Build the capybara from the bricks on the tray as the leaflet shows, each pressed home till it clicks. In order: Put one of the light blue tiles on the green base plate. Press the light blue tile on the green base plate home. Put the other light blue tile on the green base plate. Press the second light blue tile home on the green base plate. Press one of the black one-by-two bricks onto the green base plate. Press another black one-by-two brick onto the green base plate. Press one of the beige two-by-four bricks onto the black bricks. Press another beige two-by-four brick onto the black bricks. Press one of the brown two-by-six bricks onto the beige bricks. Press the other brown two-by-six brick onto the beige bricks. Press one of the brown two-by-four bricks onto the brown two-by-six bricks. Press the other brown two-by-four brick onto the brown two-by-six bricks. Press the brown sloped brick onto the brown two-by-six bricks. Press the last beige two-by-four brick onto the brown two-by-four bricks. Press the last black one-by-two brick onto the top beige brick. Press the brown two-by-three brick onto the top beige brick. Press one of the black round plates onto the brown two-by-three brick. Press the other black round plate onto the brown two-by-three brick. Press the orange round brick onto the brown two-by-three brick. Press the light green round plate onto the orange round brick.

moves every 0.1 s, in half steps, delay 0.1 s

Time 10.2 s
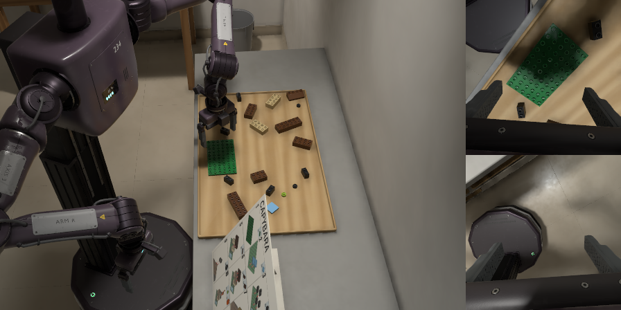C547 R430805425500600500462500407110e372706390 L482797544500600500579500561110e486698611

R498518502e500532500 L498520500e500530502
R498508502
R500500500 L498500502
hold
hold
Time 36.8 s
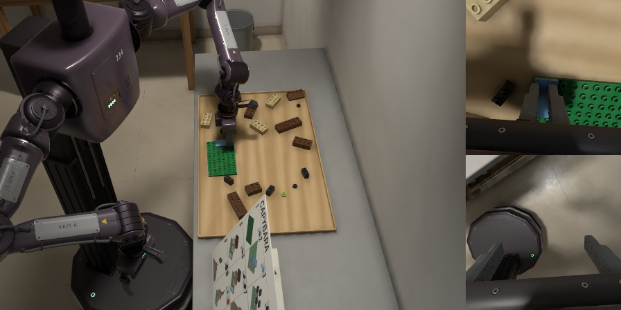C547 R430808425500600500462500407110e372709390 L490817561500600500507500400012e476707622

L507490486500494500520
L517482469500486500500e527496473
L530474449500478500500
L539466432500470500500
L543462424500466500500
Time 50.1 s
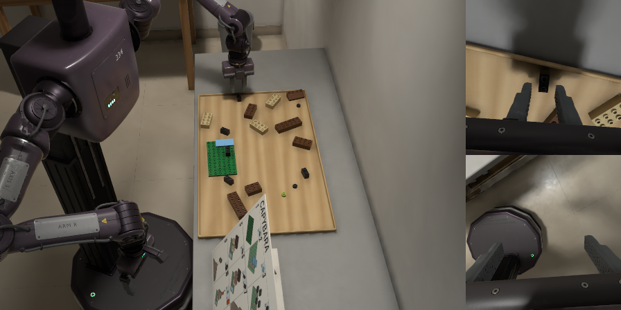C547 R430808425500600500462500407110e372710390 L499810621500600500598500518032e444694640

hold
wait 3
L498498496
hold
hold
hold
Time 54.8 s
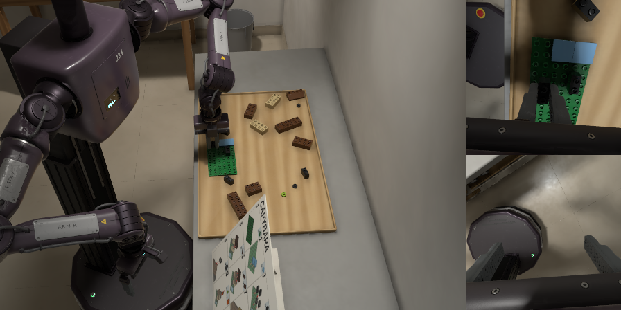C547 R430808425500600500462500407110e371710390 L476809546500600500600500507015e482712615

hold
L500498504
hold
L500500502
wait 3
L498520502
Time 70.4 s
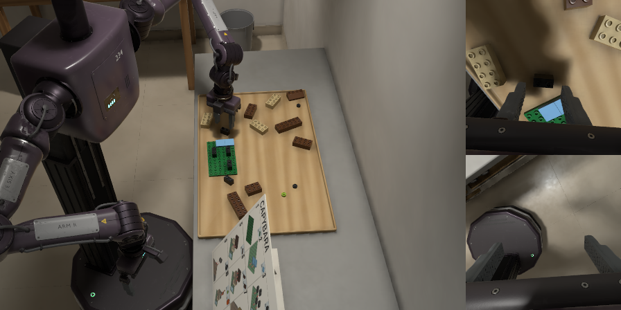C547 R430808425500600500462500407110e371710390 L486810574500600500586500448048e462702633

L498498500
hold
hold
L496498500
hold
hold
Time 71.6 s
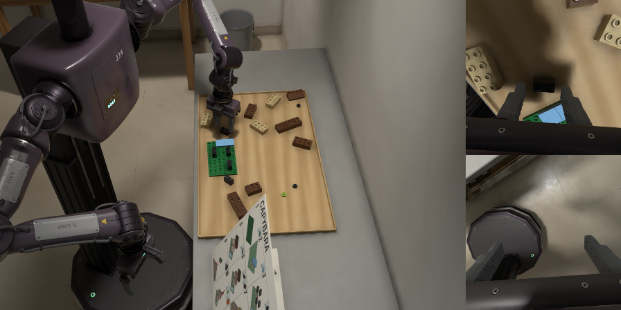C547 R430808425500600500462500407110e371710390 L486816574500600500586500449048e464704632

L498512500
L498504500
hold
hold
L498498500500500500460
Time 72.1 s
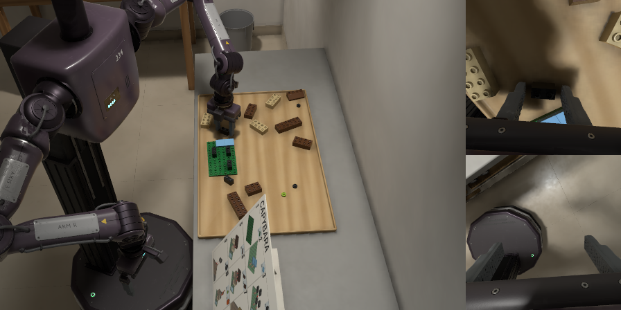C547 R430808425500600500462500407110e371710390 L486818574500600500586500449048e465705631

L498498500500500500460
L498498500500500500460
L498498500500500500460
L498500500500500500469
hold
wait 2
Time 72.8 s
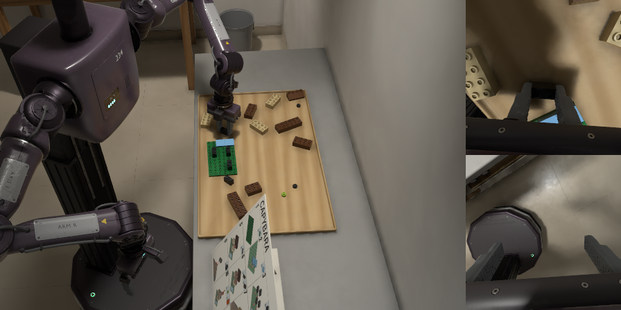C547 R430808425500600500462500407110e371710390 L486818574500600500586500449031e465705631

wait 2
L498480496
L495462484500502500500
L490452458500512500500
L485452433500526500500e541504472
L483460417500544500500
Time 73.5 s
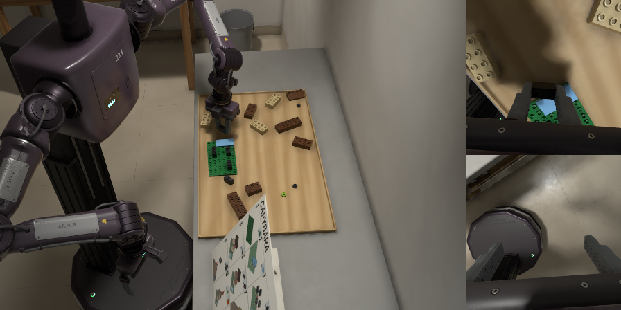C547 R430808425500600500462500407110e371710390 L484809565500600500580500440031e468705629

L482470407500556500500
L480484403500562500500
L478492405500562500500
L481500413500562500500e563522408
L483508425500560498500e551514416
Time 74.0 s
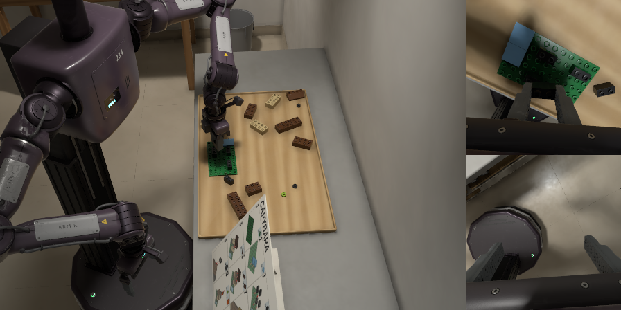C547 R430808425500600500462500407110e371710390 L479805539500600500534500406031e487711608

L488516448498546498500
L493520470498532500500
L496514488500518500500
hold
hold
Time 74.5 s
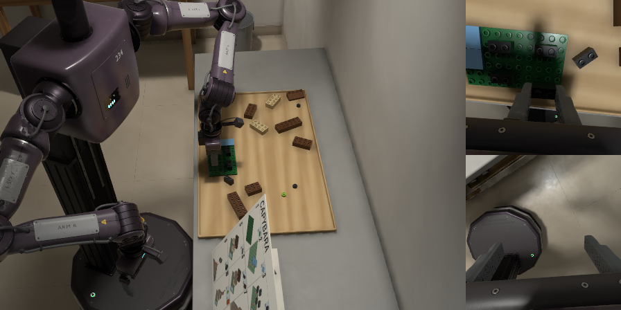C547 R430808425500600500462500407110e371709390 L478809531501600500507500400031e491714598

hold
hold
hold
L500500502
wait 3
L500522502
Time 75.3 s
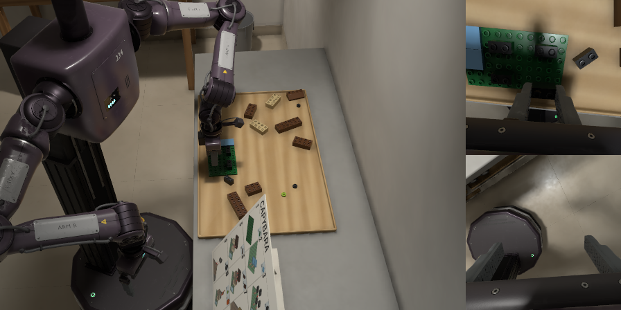C547 R430808425500600500462500407110e371709390 L478809531500600500507500400031e491714598

L500542504
L500534504
L500516502
L498506502498500500500
hold
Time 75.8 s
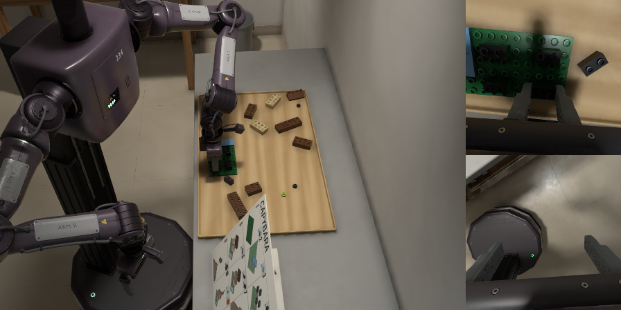C547 R430808425500600500462500407110e371709390 L478816531500600500507500400031e491717598

L496502502
L496502500
L498500498
L500500498
L502500500
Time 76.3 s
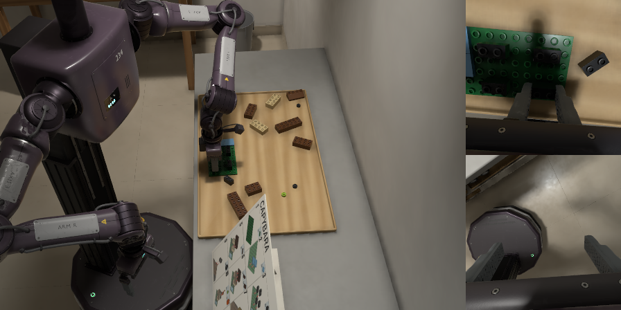C547 R430808425500600500462500407110e371709390 L478816531500600500507500400031e491717598

L502500502
hold
L498500502
L498504502
L498508502
L498510502
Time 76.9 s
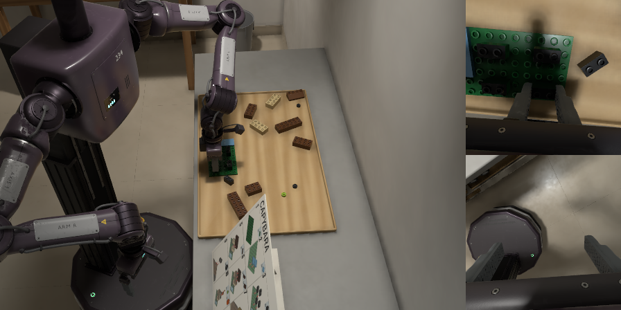C547 R430808425500600500462500407110e371709390 L478816531500600500507500400031e491717598

L498510502
L498510502
hold
L498504502
L498500502
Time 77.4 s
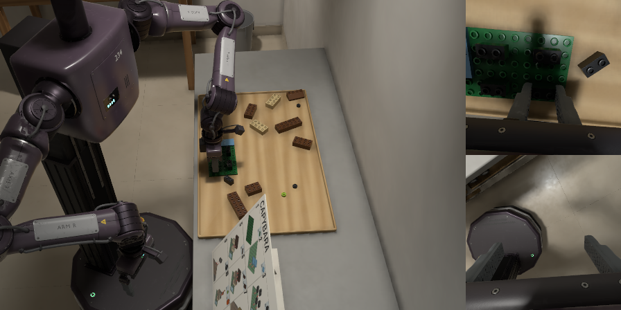C547 R430808425500600500462500407110e372710390 L478817531500600500507500400031e491718598

hold
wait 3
L498500502500500500510
L498500502500500500509
hold
hold
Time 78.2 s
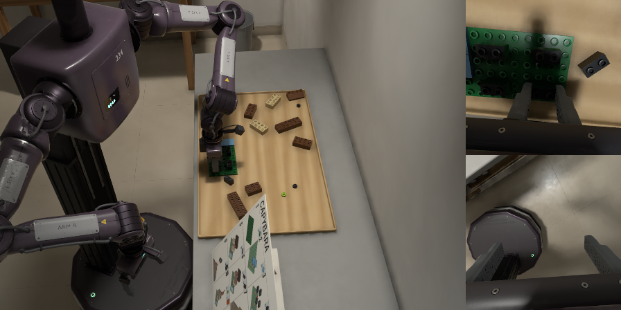C547 R430808425500600500462500407110e371709390 L478817531500600500507500400031e491718598

hold
hold
L500496500
L500480502
L500460504500502500508
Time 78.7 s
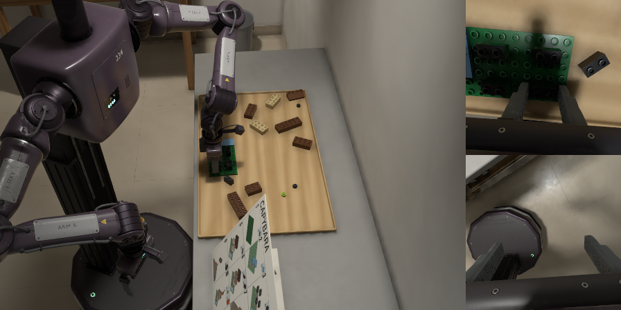C547 R430808425500600500462500407110e371709390 L478815531500600500507500400040e491717598

L513442518500506500500
L527434535500514500500
L542448556500524500500
L553472572500534500500
L561490578500538500500
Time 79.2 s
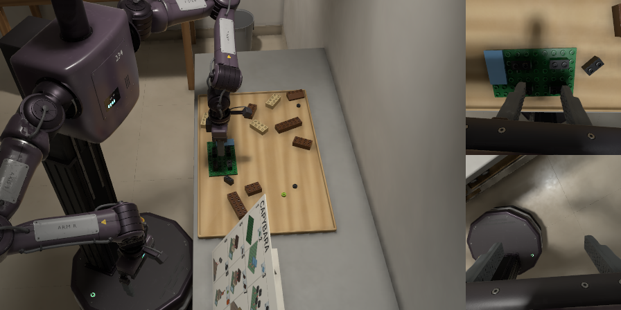C547 R430808425500600500462500407110e371709390 L487802542500600500489500401048e485707612

L563500578500538500500
L561508578500538500500
L561516576500538500500
L561520576500538500500e479486523
L559522574500538498500
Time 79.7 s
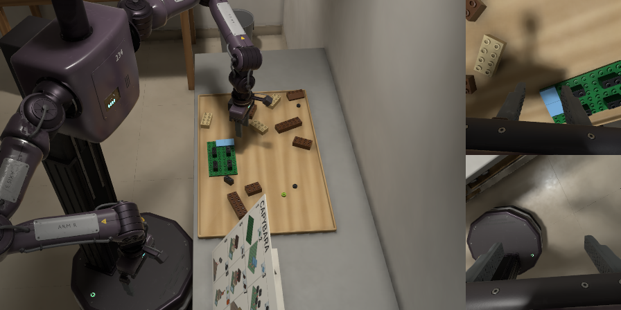C547 R430808425500600500462500407110e371710390 L505805564499600500454499411048e475703623

L553520568500538498500
L542520560502536500500
L534516545500528500500
L521512529500520500500
L511504516
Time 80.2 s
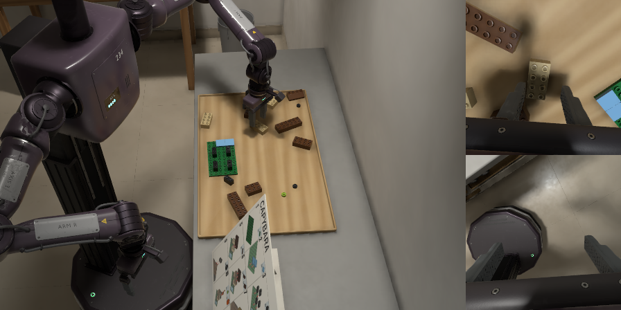C547 R430808425500600500462500407110e371710390 L516810578499600500430499428048e473703625

L502500504500502498500
hold
hold
L498498498
hold
L498498496
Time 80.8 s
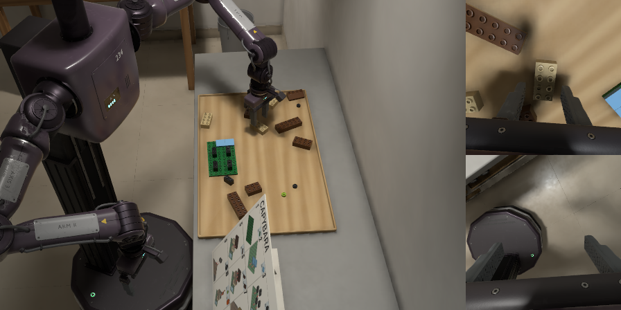C547 R430808425500600500462500407110e371710390 L517810579500600500430500429048e473703625

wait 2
L498498500
hold
L498500500
L498512500
L498524500
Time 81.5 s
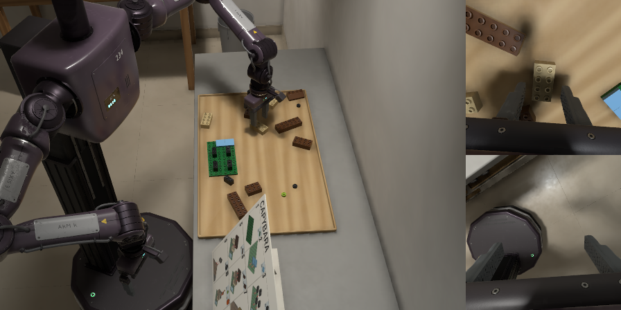C547 R430808425500600500462500407110e371710390 L517811578500600500430500429048e473703625

L498530502500502500500
L498530500
L496522500
L498512502
L498504500
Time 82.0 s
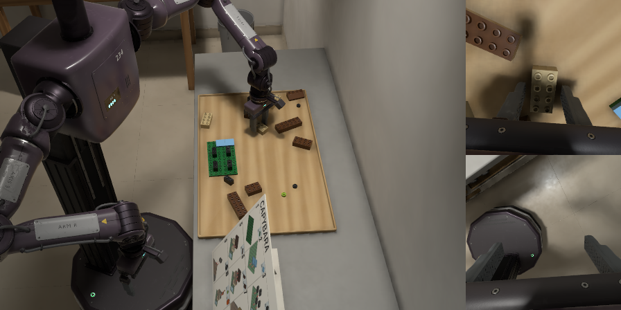C547 R430808425500600500462500407110e371710390 L517818578500600500429500429048e475706623

hold
hold
L498500500500500500460
L498500500500500500460
L498498500500500500460
hold
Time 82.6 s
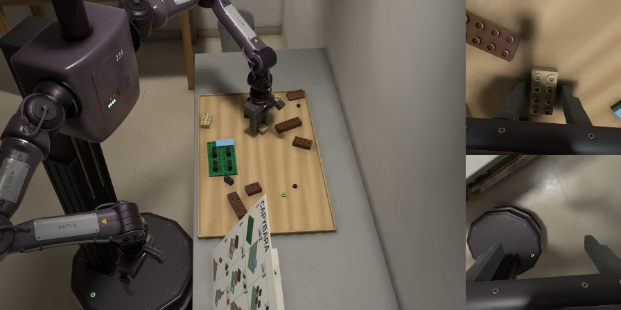C547 R430808425500600500462500407110e371710390 L517818578500600500429500429048e475706623

hold
L498498500500500500462
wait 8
L498500502
hold
hold
L494488494
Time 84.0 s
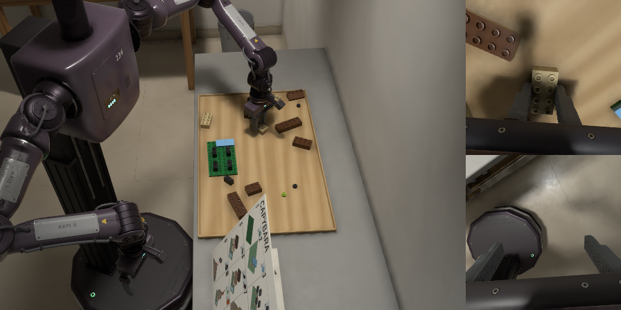C547 R430808425500600500462500407110e371710390 L517818578500600500429500429031e475706623

L485476483500498500500
L475470465500492498500
L464468449500486500500
L456470440500476500500
L451474434500466500500
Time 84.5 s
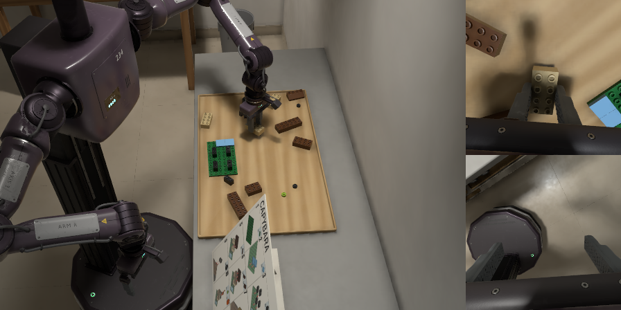C547 R430808425500600500462500407110e371710390 L511812569500600500435500424031e475705623

L451478430500462500500e527502473
L451480430500462500500
L449482430500462500500
L449486430500462502500
L449490432500462502500
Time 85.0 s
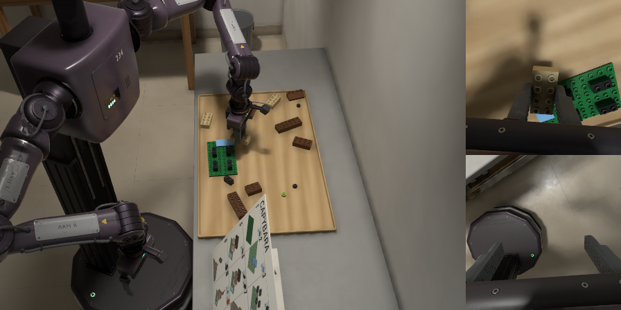C547 R430808425500600500462500407110e371710390 L497806550500600500467500406031e483707614

L451492434500462500500
L456498440500462500500
L464502451500464500500
L475508465500472500500e519512461
L483514481500480500500e513506473
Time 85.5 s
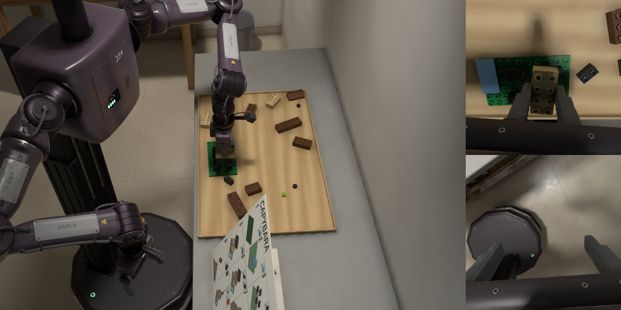C547 R430808425500600500462500407110e371709390 L485806533500600500501500400031e490712601

L492510492e506506488
hold
hold
hold
hold
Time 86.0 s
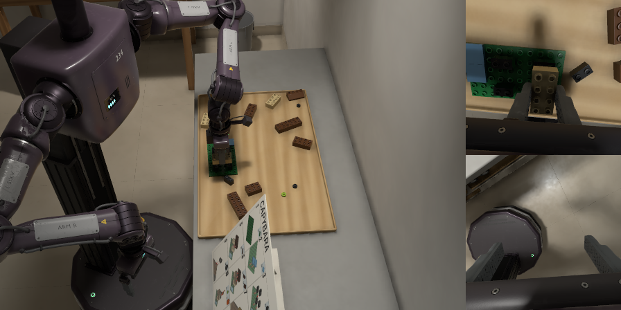C547 R430808425500600500462500407110e371710390 L484808531500600500507500400031e491713600

hold
L500500502
hold
L500498502
L500498502
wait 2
L498508502500498500500
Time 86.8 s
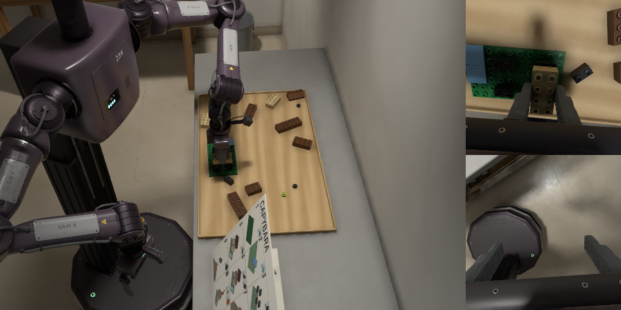C547 R430808425500600500462500407110e371710390 L484808531500600500507500400031e491713600

L498516502
L498516502
L498512502
L498506502
L498502504
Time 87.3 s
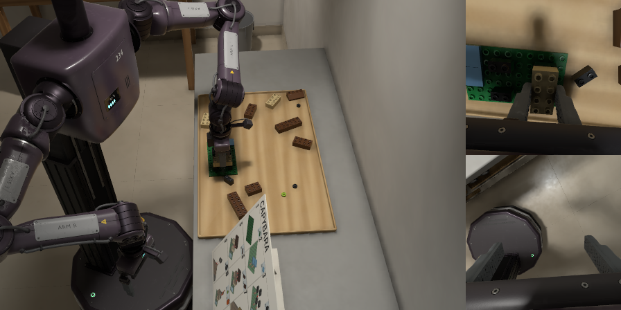C547 R430808425500600500462500407110e371710390 L484811531500600500508500400031e491714599

L496502502
L496502500
L498502500
L500502500
L502500500
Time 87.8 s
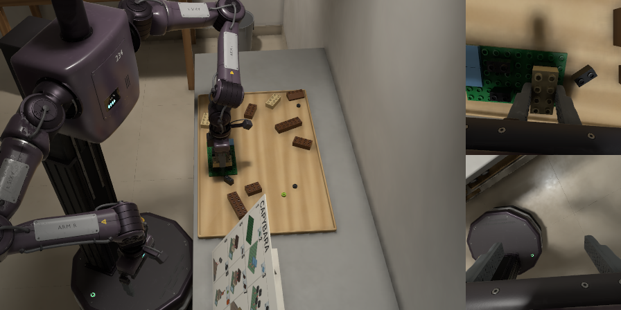C547 R430808425500600500462500407110e371710390 L484811531500600501508501400031e491715599

L504500502
L502500502
L500502502
L498506502
L498510502
L498514502
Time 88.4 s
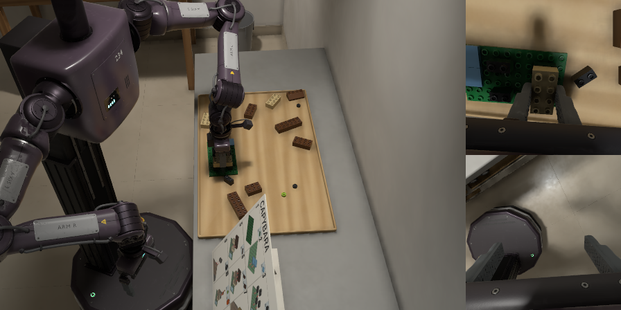C547 R430808425500600500462500407110e371710390 L484812531500600500508500400031e491715599

L498516502
L498514502
hold
L498508502
L498502502
L498500502
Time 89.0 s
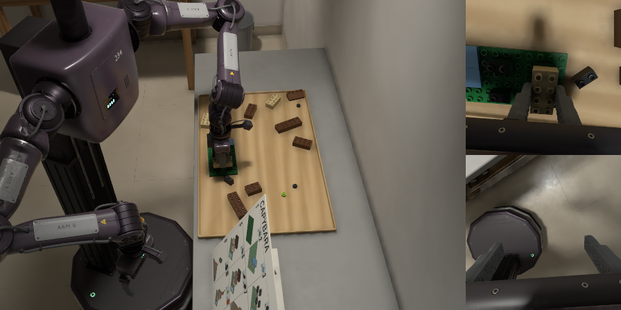C547 R430808425500600500462500407110e372710390 L484812531500600500508500400031e491715599

hold
hold
L498500502498500500510
L498500502498500500509
L498500502500500500500
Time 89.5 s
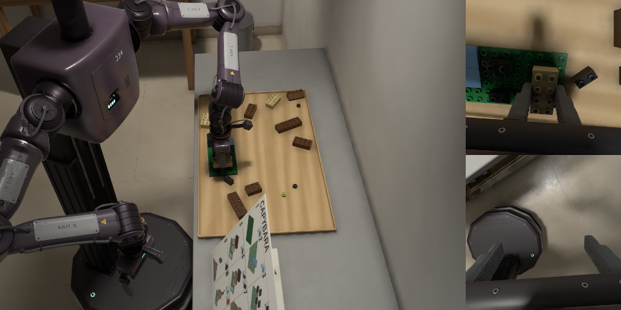C547 R430808425500600500462500407110e371710390 L484812531500600500508500400036e490715600

hold
L498486502
L498466502
L509448518500498500508
L524440543500492500500e484460547
